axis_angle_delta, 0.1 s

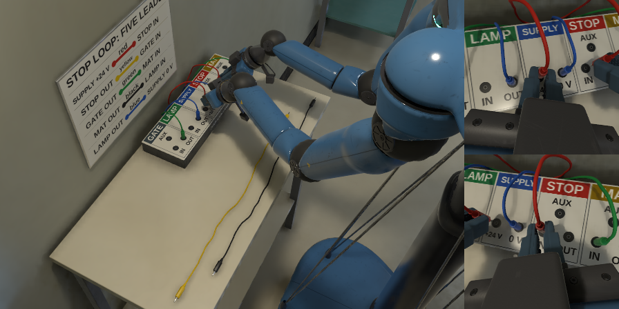R 644 -219 95, 63 23 -74, 34 -94 0, 11. L 643 -119 95, 63 -23 -74, -34 -94 0, 11. Base. Camera 99 776 1156, 28 -55 -79, -89 -46 1

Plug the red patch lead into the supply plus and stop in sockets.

right position: 0.0 0.1 -0.4; gripper: 0.0
left position: 0.0 0.0 -0.4; gripper: 0.0
base: 0.0 0.0 0.0
